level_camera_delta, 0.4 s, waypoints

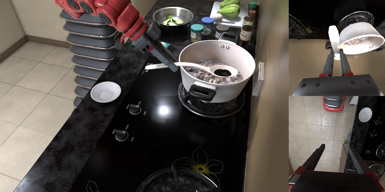R -471 285 609, 0 100 0, 94 0 -34, 80. L 69 445 579, 69 71 -14, 19 1 98, 18. Camera 665, -3 70 71, 100 4 0

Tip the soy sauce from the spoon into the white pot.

R500500500500500500500 L541504570497500500483
